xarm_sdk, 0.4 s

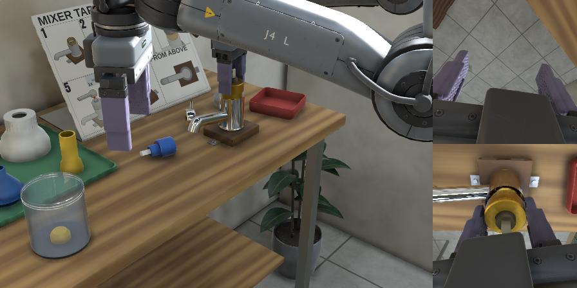R 342 -411 977, 0 0 -100, -39 -92 0, 52. L 427 114 1134, 0 0 -100, 0 -100 0, 94. Base. Camera 238 740 1453, 11 -87 -48, -99 -12 0
right.set_servo_cartesian([341.9, -411.2, 976.8, -179.8, 0.0, -23.1])
right.set_gripper_position(472)
left.set_servo_cartesian([426.8, 114.2, 1134.2, 180.0, 0.0, 0.0])
left.set_gripper_position(850)
base.move(0.0, 0.0, 0.0)

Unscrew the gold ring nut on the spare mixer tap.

right.set_servo_cartesian([342.1, -411.3, 977.6, -180.0, -0.1, 26.2])
right.set_gripper_position(383)
left.set_servo_cartesian([426.7, 113.9, 1134.0, 180.0, 0.0, 0.0])
base.move(0.0, -0.1, 0.0)
